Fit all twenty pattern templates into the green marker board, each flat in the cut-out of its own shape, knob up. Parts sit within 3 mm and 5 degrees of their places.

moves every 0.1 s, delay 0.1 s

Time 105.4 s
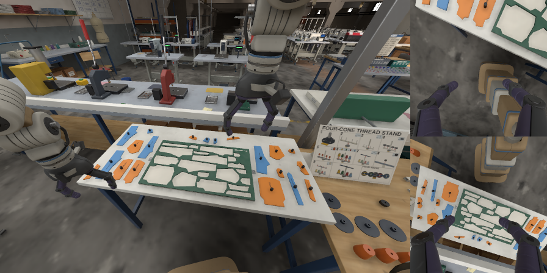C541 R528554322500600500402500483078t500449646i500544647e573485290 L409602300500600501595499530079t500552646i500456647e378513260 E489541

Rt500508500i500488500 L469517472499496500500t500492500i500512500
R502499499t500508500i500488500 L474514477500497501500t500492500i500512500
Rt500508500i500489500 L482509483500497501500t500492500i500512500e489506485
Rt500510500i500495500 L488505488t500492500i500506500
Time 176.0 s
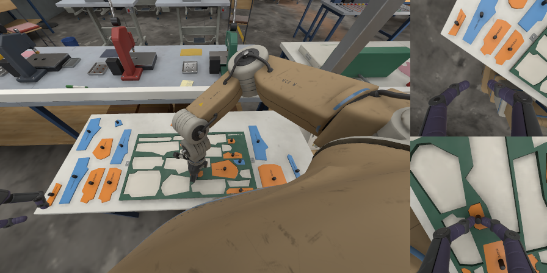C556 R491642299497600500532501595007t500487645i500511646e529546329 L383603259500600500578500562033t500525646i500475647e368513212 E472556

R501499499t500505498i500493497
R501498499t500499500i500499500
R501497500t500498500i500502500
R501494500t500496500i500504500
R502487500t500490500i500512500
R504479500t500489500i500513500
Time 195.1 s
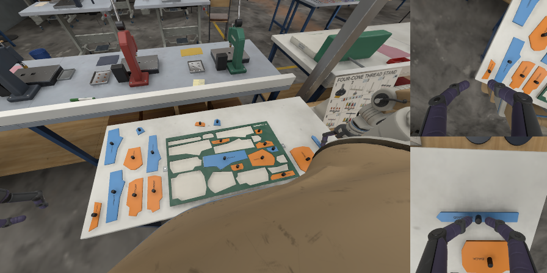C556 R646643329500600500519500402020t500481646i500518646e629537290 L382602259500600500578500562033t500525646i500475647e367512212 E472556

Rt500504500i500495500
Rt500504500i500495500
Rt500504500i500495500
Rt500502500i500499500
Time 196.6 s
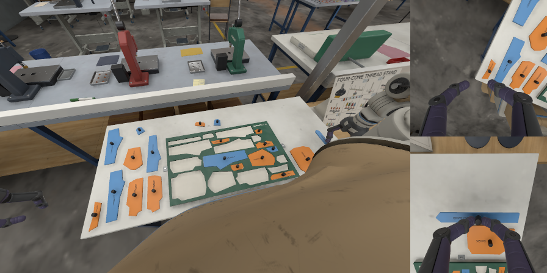C556 R637630330500600501511501401008t500487646i500511646e631536282 L382602259500600500578500562033t500525646i500475647e367513212 E472556

R431498504500518500500t500510496i500485494
R431499504500518501500i500484493
R431499503499518501500t500510496
R433499502499518501500
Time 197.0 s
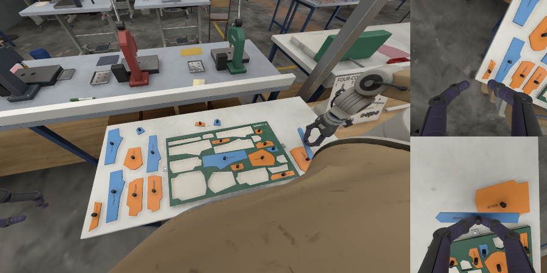C556 R609630332501600501485501401008t500487645i500511646e629536290 L382602259500600500578500562033t500525646i500475647e367512212 E472556

R431499503500518502500
R431498503500518502500
R432498503500518501500
R433499503500518501500e457498552
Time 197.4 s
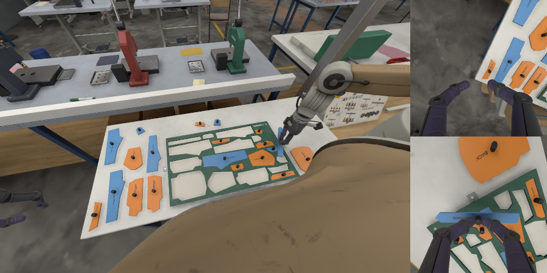C556 R581630334501600501461501408008t500487645i500511646e618537310 L382602259500600500578500562033t500525646i500475647e367512212 E472556

R433499503500518501500e449498550
R434498503500518501500e443499545
R434498502499518501500e442500538
R433498503500518501500
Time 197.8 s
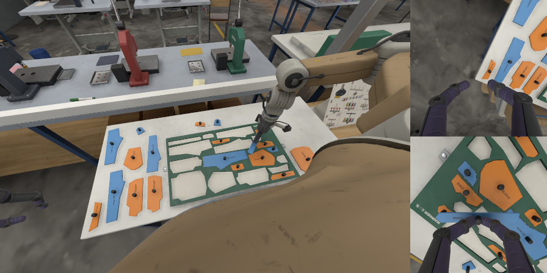C556 R553630336501600500438501421008t500487645i500511646e596536329 L382602259500600500578500562033t500525646i500475647e367512212 E472556

R434498503500518501500
R434498503500518501500
R433499503500518501500
R433499503500518501500e432496506
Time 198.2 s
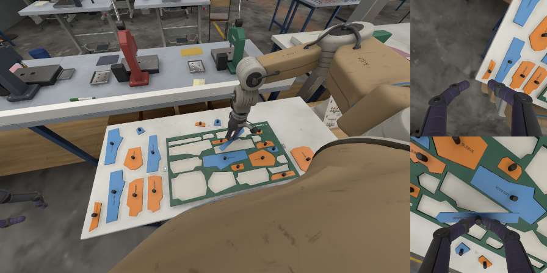C556 R525630338500600500420500440008t500487645i500511646e569538337 L382602259500600500578500562033t500525646i500475647e367512211 E472556

R434498503500518500500e432495499
R433497504501518500500e433499492
R435499503501518501500e437504486
R436500503501517501500e436501478
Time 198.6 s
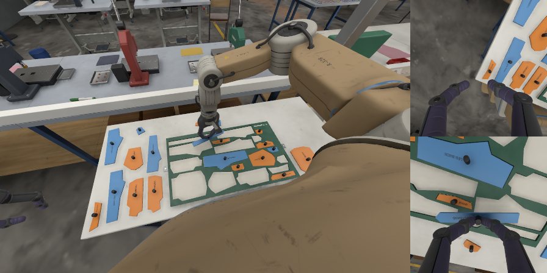C556 R497630339501600499407501463008t500487645i500511646e541537335 L383603259500600500578500562033t500525646i500475647e368512211 E472556

R441502503501516501500e435503473
R458509503501511501500
R479517502501506501500
R493519501
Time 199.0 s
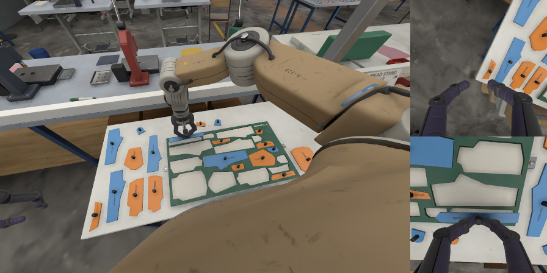C556 R476633341501600499402501482008t500487645i500511646e521540325 L383603259500600500578500562033t500525646i500475647e368512212 E472556

R500515501
R503509500t500509497i500487495
Rt500506498i500492497
Rt500504498i500494498
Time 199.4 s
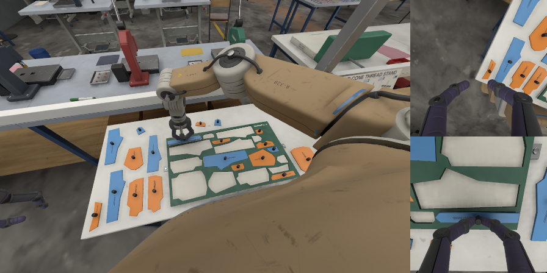C556 R474639341500600500401500483008t500487646i500511646e519544324 L383602259500600500578500562033t500525646i500475647e368512211 E472556

hold
Rt500505498
hold
R503499499
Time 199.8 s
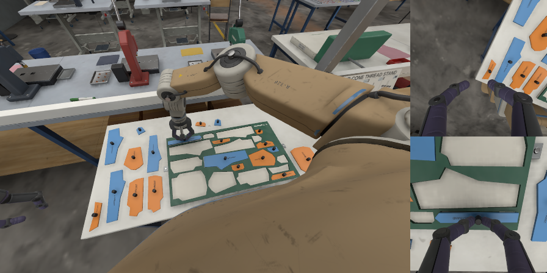C556 R474639341500600500402500483009t500486646i500512647e520544324 L383602259500600500578500562033t500525646i500475647e368512212 E472556

R504499499
R504498499
R503498499
hold
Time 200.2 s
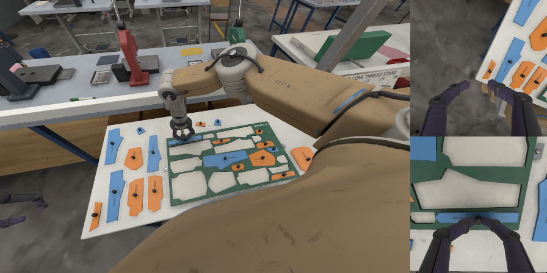C556 R475639341500600500401500483009t500486646i500512647e520543325 L383602259500600500578500562033t500525646i500475647e368512212 E472556

hold
R503499499500500502500
R503499500499500503500
R503500501
R502502500
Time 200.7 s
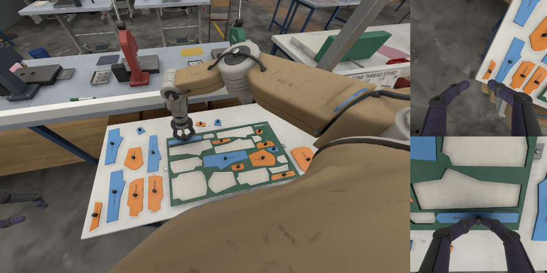C556 R475639342498600499402498483009t500487646i500512647e522544326 L383602259500600500578500562033t500525646i500475647e368512212 E472556

R502503499
R502503498
R502502499
R502502499
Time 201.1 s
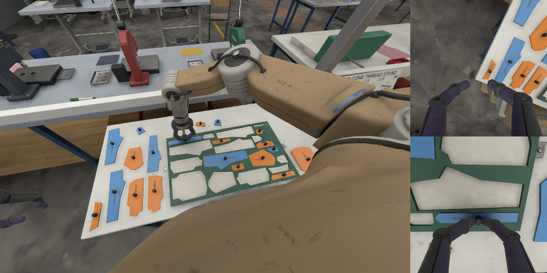C556 R475640342498600499402498483009t500487645i500512647e522545326 L383602259500600500578500562033t500525646i500475647e368512211 E472556

Ri500491496
Ri500492497
hold
Ri500491496
Ri500492497
Rt500502499i500497499
R502498499t500499500i500501500
R502497499t500496500i500503500
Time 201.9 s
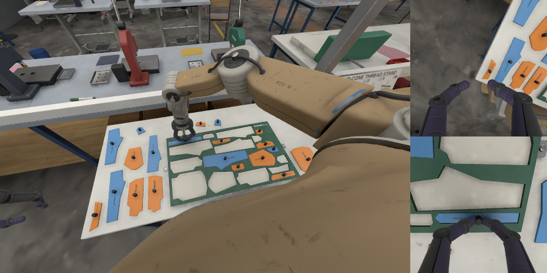C556 R475641342498600499402498483009t500487645i500512647e522545326 L383602259500600500578500562033t500525646i500475647e368512212 E472556

R502494499t500495500i500505500
R502487499t500488500i500513499
R503479500t500491501i500511500
R511475506t500494500
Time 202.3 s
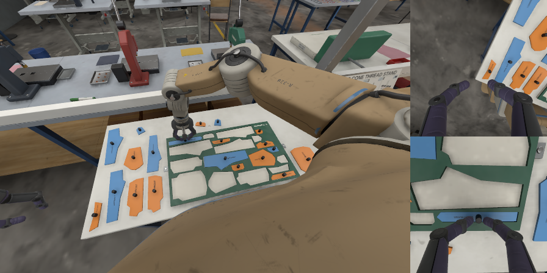C556 R475637342497600499402497483026t500478646i500520646e524542327 L383602259500600500578500562033t500525646i500475647e368512211 E472556

R521475514i500503500
R536484525
R548494533500500499500
R555498538
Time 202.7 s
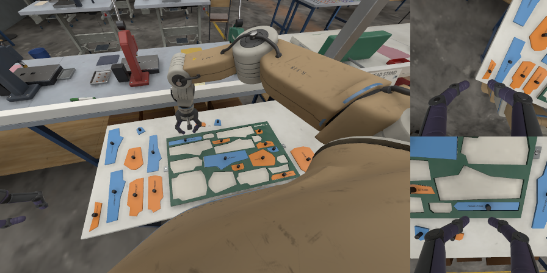C556 R486630350498600500402498483034t500475646i500525646e536537334 L383602259500600500578500562033t500525646i500475647e368512212 E472556

R554499538e532493510
R553499537500500499500e528496506
R551499535e523498505
R542505528
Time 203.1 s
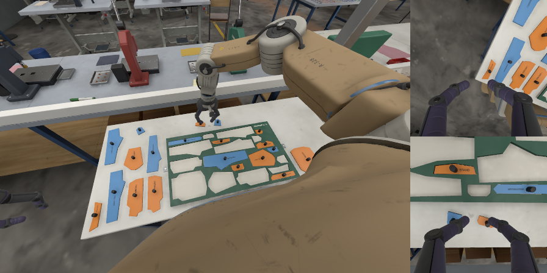C556 R508630366499600499401498483034t500474646i500525646e549535337 L382602259500600500578500562033t500525646i500475647e368513211 E472556

R530511520501500499500
R516514510
R506513502
R501508498
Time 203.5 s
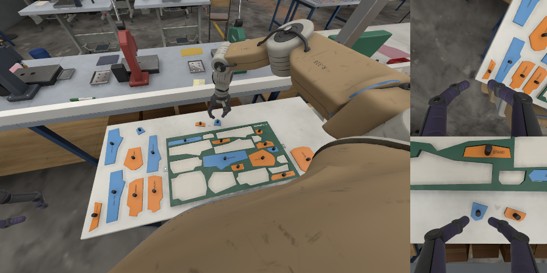C556 R518635373499600499402499483034t500474646i500525646e551539337 L382602259500600500578500562033t500525646i500475647e367512211 E472556

hold
hold
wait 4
R500498499
hold
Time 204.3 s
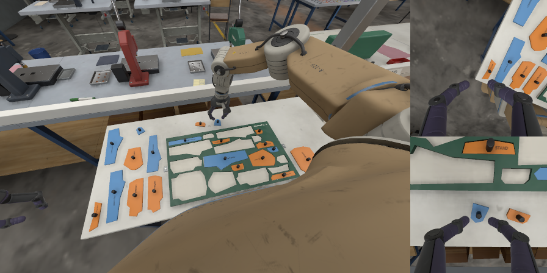C556 R518636373500600500401500483034t500474646i500525646e551539337 L382602259500600500578500562033t500525646i500475647e368512211 E472556

R500499498
R501499498
hold
R501502499t500504500i500496500
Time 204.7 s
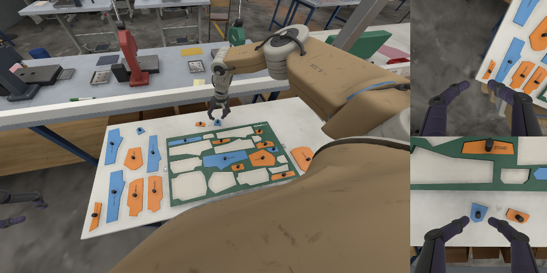C556 R518636373500600500401500483034t500474646i500525646e551539337 L382602259500600500578500562033t500525646i500475647e368512211 E472556

R501509498
R501513498t500504500i500496500
R502513498t500504500i500496500
R501510498t500504500i500496500
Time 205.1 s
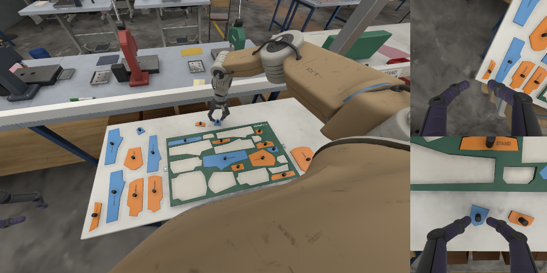C556 R518641373500600500402500483025t500479646i500521646e549543336 L382602259500600500578500562033t500525646i500475647e368512211 E472556

R501506498t500504500i500496500
R501501499t500504500i500496500
Rt500504500i500496500
Rt500504500i500496500
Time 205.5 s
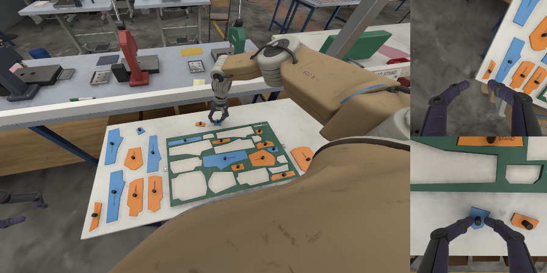C556 R518643373500600500402500483016t500484646i500517646e548544336 L382602259500600500578500562033t500525646i500475647e368512211 E472556

Rt500504500i500496500
Rt500499500i500496500
Ri500496500
Rt500503499i500496499
Rt500508497i500491496
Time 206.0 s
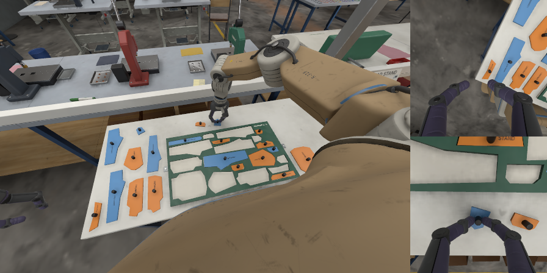C556 R518643373500600500402500483010t500486646i500512646e548544336 L382602259500600500578500562033t500525646i500475647e368512211 E472556

Rt500512496i500486494
Ri500486493
R501498498i500485493
R501490498
R502480498t500510496
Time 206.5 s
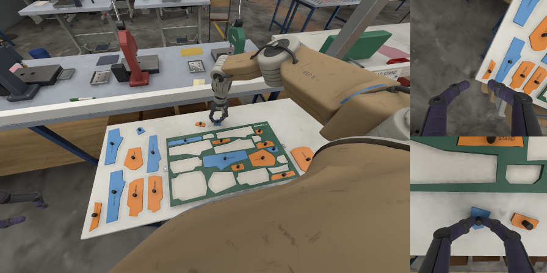C556 R518642373500600500401500483008t500487645i500512646e549543336 L382602259500600500578500562033t500525646i500475647e368512211 E472556

R505469496501498500500
R512465491500493499500
R529476478499480499500
R546488465499467500500e557480500
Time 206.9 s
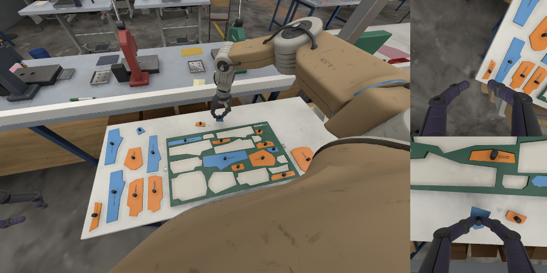C556 R524630368500600501405501470008t500487645i500512646e561534338 L383603259500600500578500562033t500525646i500475647e368512211 E472556

R555497458499461500500e563484495
R557499455499459500500e562493488
R557500454499459500500e563501482
R555499456499460500500e563508476
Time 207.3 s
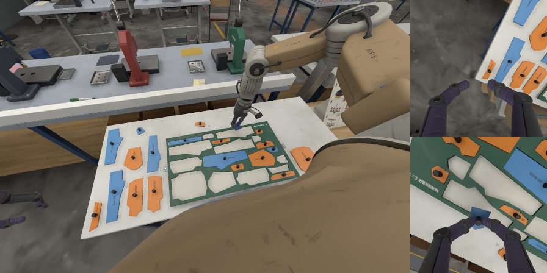C556 R546630351500600501437501423008t500487645i500512646e588531333 L382603259500600500578500562033t500525646i500475647e367513211 E472556

R555499457499460499500
R556499457499460499500
R555498457499460500500
R554500456499460500500
